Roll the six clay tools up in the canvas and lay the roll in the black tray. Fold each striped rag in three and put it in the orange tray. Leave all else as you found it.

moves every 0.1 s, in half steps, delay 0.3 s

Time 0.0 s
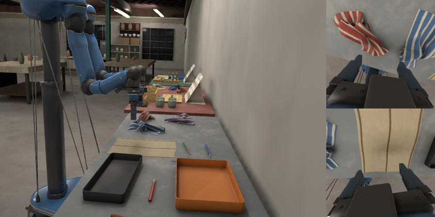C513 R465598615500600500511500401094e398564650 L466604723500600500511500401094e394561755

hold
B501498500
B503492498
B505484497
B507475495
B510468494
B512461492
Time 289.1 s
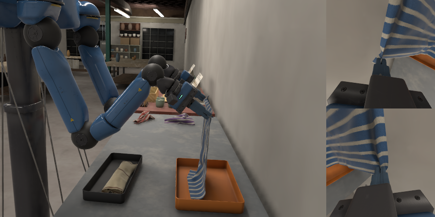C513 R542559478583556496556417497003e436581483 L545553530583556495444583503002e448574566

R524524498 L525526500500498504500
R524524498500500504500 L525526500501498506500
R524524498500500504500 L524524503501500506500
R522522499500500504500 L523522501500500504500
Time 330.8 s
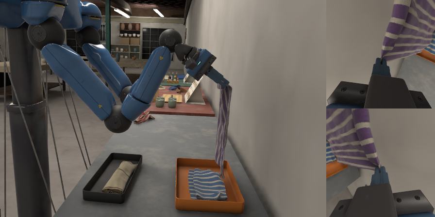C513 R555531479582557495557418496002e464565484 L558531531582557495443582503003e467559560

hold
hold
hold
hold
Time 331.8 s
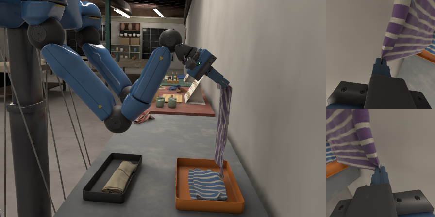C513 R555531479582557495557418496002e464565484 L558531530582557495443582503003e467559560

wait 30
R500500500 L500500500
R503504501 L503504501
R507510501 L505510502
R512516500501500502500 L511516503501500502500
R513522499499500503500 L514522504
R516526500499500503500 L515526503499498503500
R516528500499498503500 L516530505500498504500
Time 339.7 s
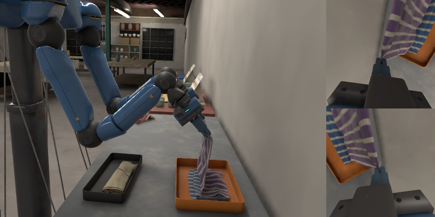C513 R543576480566575496575434496002e440580485 L546576533565576497425566504003e449575571

R524522498500502509500 L525522500501500506500
R524522498499500507500 L524522498501500506500
R522522499499500507500 L521522497500500509500
R521524500500500509500 L521522500500500509500
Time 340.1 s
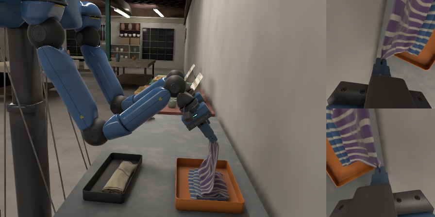C513 R549581480561579497579439496002e445578485 L552581533561579497421561504003e454572570

R522524499502500508500 L521524500499500507500
R521524497502500508500 L521526497499500507500
R520524498499500507500 L520526498500500509500
R518526499499500507500 L518526499500500509500
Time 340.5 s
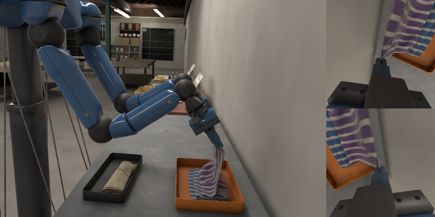C513 R554587480556583497583444496002e450575485 L557587533556583497417556504003e459569569

R518526499500500509500 L518528499500500509500
R516528500500500509500 L516528500500500509500
R513530499500500509500 L514528501500500509500
R512532500501500511500 L513530499500500509500
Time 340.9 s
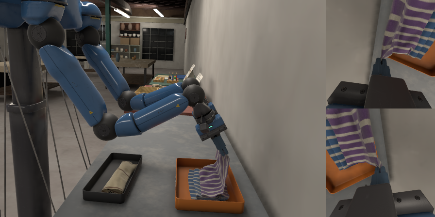C513 R559593479551586497586449496002e454572484 L562593532550586497414550504003e463566568

R511530499500500509500 L509532500500500509500
R506526499500500509500 L506526499499500507500
R504524500499500507500 L504522500501500506500
R504516500500500504500 L504516500501500506500
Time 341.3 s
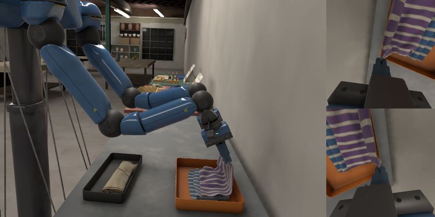C513 R562600479544590498590456495002e459569484 L565600532544590498410544504003e468562567

R503512501500500504500 L503512501
R500506500 L500506500
hold
hold
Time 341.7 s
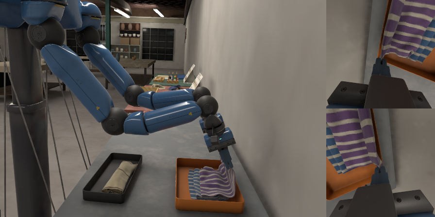C513 R564605479540592498592460495002e462567484 L566605532539592498408539504003e471559567

hold
hold
R497490499501500497500 L498490501499502498500
R494480501500500496500 L494480501500500496500
R489470501500500491500 L489470501500500491500
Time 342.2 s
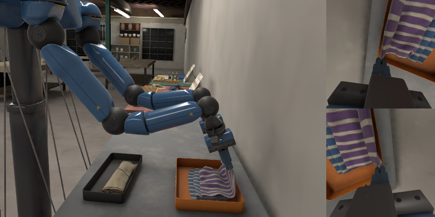C513 R564605479539592498592461495002e462567484 L566605532539592498408539504003e471559567

R487462501499500489500 L487462501499500489500
R487458501499500489500 L487458501500500488500
R485460502500500488500 L487460501500500488500
R485460502500500488500 L484462500499500489500
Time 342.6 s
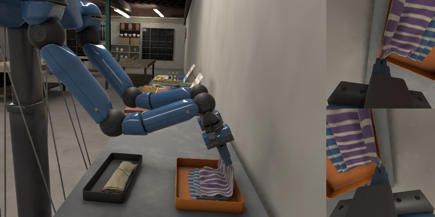C513 R562600479544590497590456495002e460569484 L565600532544590497410544505003e468561567

R484462500499500489500 L482462501499500489500
R480462502499500489500 L480462502500500488500
R476464502499500489500 L478464501500500488500
R473466501500500491500 L474466503500500491500
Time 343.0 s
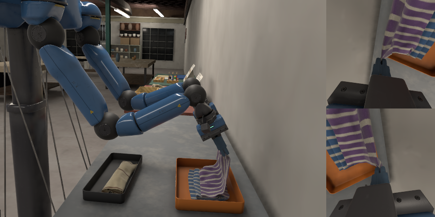C513 R559591479552586497586448496002e455572484 L561591532551586497414552504003e464565568

R473468501501500490500 L473466501500500491500
R475468500500500488500 L473468501499500489500
R473470501499500489500 L473468501499500489500
R471468502500500491500 L471470502500500491500
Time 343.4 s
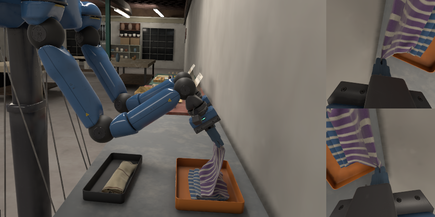C513 R553583479558581497581442496002e451575485 L556583533558581497419558504003e459569569

R470470503500500491500 L471470502500500491500
R469474501500500491500 L469476501500498491500
R465480503500500491500 L464480501501498493500
R463486502499500494500 L460486502501500493500
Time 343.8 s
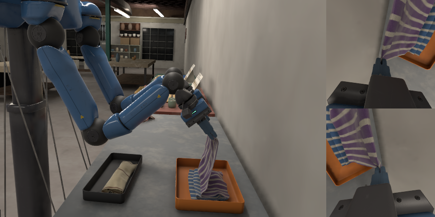C513 R547576480564577497576436496002e445578485 L550576533564576496424564504003e454573570

R460492502500500496500 L461490503
R462498501500500496500 L463498502500500496500
R467506502 L466506501
R476514502500500500500 L476514502500500500500
